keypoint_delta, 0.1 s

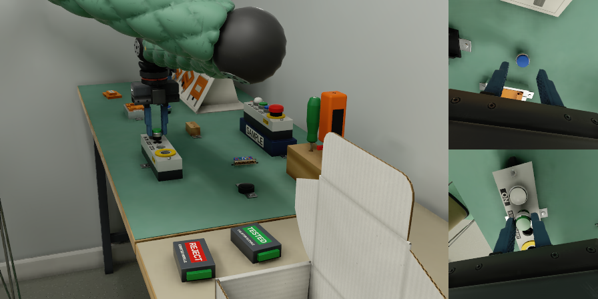R -169 415 1297, 0 100 0, 95 0 32, 27. L -189 426 1735, 0 100 0, 33 0 -95, 48. Base. Camera 498, 0 34 94, 100 0 0

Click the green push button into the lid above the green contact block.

R501507500526499508475499491 L500500500 B500500500
